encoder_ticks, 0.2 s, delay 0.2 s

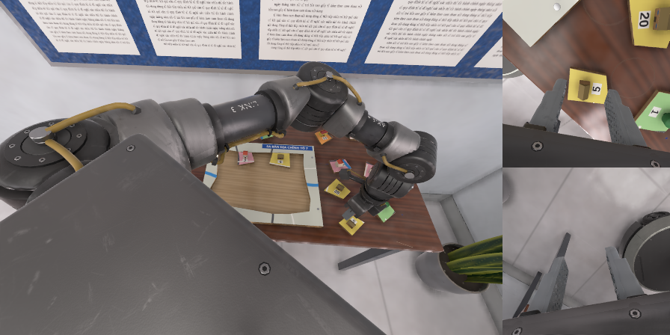R joints 96 71 -123 108 -64 -6 -141, 400 -498 882, 1 0 -100, -100 6 -1, 44. L joints 80 -9 -107 69 -72 -3 63, 492 -44 842, 0 0 -100, 96 -28 -1, 44. Torso joints 787. Base. Head 40 57. Camera 104 44 1470, 41 35 -84, 64 -77 0
3145,2851,652,3275,1325,1980,439,44,2961,1940,829,2836,1224,2010,2770,44,787,0,0,2048,2504,2700

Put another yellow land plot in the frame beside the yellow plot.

3143,2851,651,3274,1327,1980,438,44,2957,1919,830,2817,1225,2008,2836,44,788,0,0,2048,2504,2699
